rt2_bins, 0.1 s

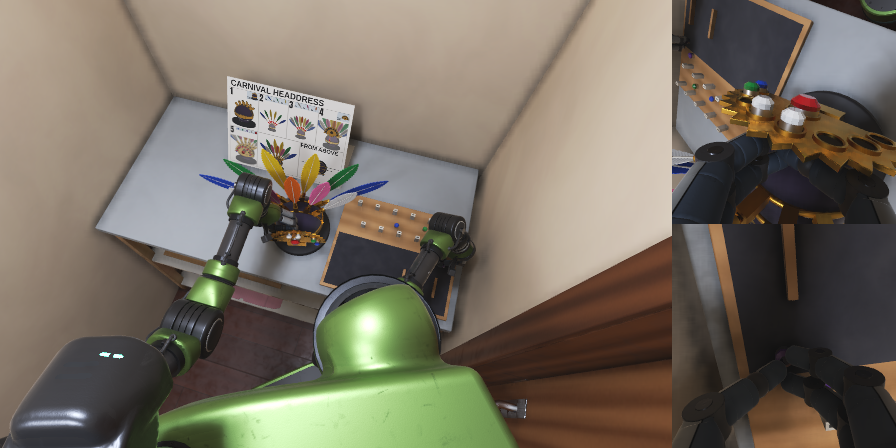R 285 -632 835, 5 7 -100, 63 77 9, 0, tips 0 -7 144, 12 10 147, -12 4 145. L 526 -224 954, -20 -54 -82, 25 78 -57, 0, tips 0 3 140, 12 -1 145, -12 -1 145. Base. Camera 33 -152 2022, 39 -17 -91, -39 -92 0

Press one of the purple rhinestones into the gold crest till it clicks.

0 128 128 128 128 128 128 255 128 129 128 128 128 128 128 128 128 128 128 128 128 128 128 255 128 131 132 128 124 130 128 124 131 128 128 128
